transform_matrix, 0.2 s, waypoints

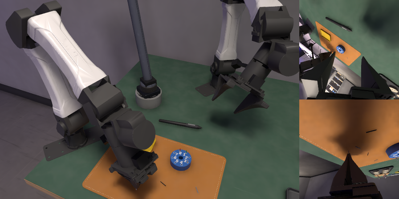R 306 -214 23, 44 14 -89, -30 96 1, 1. L 263 116 119, -1 -59 -81, 65 61 -45, 75. Camera 620 -337 567, -69 38 -62, 50 87 -2
right matrix: -0.849 -0.296 0.439 0.306 -0.259 0.955 0.143 -0.214 -0.462 0.008 -0.887 0.023; gripper: 0.001
left matrix: -0.758 0.652 -0.012 0.263 0.534 0.610 -0.585 0.116 -0.374 -0.450 -0.811 0.119; gripper: 0.075

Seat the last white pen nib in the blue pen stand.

right matrix: -0.848 -0.297 0.439 0.307 -0.260 0.955 0.143 -0.213 -0.462 0.007 -0.887 0.033; gripper: 0.000
